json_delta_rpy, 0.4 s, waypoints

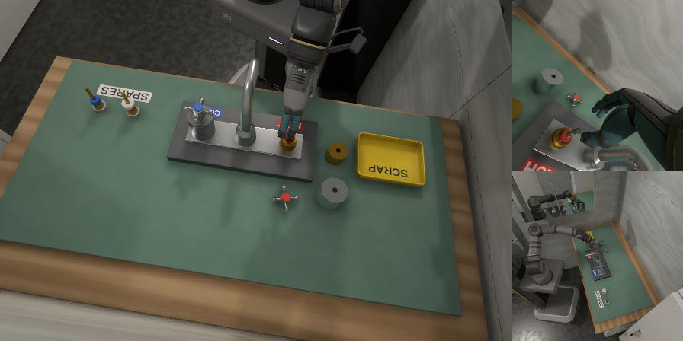R 452 292 144, 4 1 -100, 98 21 4, 37, tips 13 14 105, 20 64 106, 5 64 106. Base. Camera 752 372 616, -35 -16 -92, -53 85 5

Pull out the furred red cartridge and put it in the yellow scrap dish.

{"arm": {"position": {"x": -17.2, "y": 3.5, "z": -66.0}, "rotation": {"roll": -0.1, "pitch": 0.3, "yaw": 0.2}, "thumb": {"thumb_x": -0.2, "thumb_y": -0.3, "thumb_z": 0.0}, "index": {"index_x": 0.0, "index_y": 0.1, "index_z": 0.0}, "middle": {"middle_x": 0.0, "middle_y": 0.1, "middle_z": 0.0}}, "base": {"forward": 0.2, "left": 0.0, "turn_left": 0.0}}
